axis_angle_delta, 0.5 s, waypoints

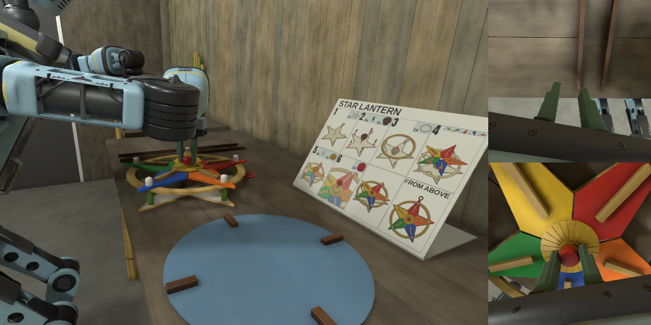R 485 -82 85, 0 0 -100, 82 -57 0, 28. L 397 337 157, -1 0 -100, -20 -98 0, 28. Base. Camera 265 -899 338, 43 85 -30, 90 -44 3

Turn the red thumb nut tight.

right position: 0.0 0.0 0.1; rotation: 0.00 0.00 -1.00 68.3; gripper: 1.8
left position: 0.0 0.0 0.0
base: 0.1 0.0 0.0
